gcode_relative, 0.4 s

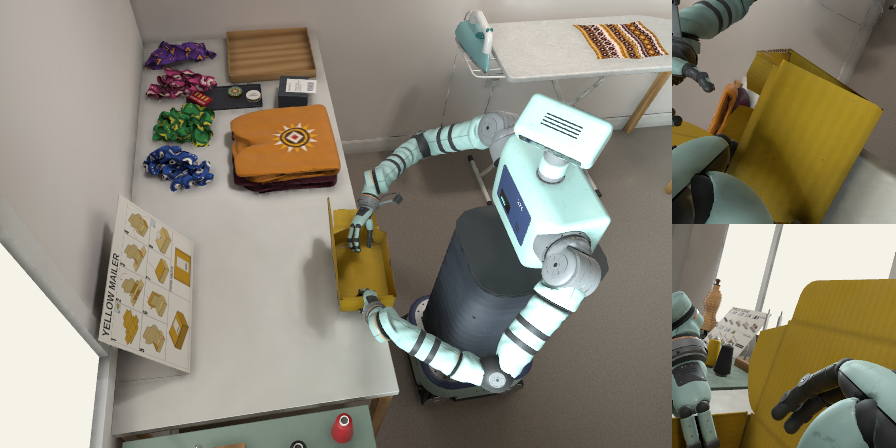R 491 -39 127, 0 70 -71, 78 44 44, 39, tips 12 13 104, 18 65 105, 3 64 105. L 515 99 23, 29 -21 -93, 14 97 -18, 11, tips 13 -30 104, 18 -54 105, 3 -53 105. Base. Camera 754 754 1368, -13 -57 -81, -99 16 4

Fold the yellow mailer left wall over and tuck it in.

T1 G91 G1 X-13.8 Y-38.4 Z-4.2 A18.0 B20.5 C-7.5 S37.5
T2 G91 G1 X0.0 Y0.0 Z0.0 A0.0 B0.0 C0.0 S8.2
